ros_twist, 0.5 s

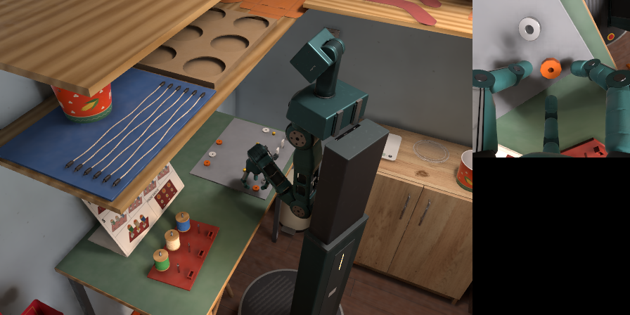R 306 -5 932, 0 0 -100, -71 70 0, 55, tips 0 -35 153, 31 18 152, -31 18 153. Base. Camera -610 916 2223, 56 -50 -66, -66 -75 1

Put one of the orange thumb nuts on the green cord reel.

twist: {linear: {x: -0.001, y: -0.004, z: -0.004}, angular: {x: 0.01, y: 0.00, z: -0.03}}
gripper: {position: 0.054}
thumb: {thumb_x: 0.000, thumb_y: 0.002, thumb_z: 0.000}
index: {index_x: -0.002, index_y: -0.002, index_z: 0.000}
middle: {middle_x: 0.000, middle_y: 0.000, middle_z: 0.000}
cmd_vel: {linear: {x: 0.000, y: 0.000}, angular: {z: 0.000}}
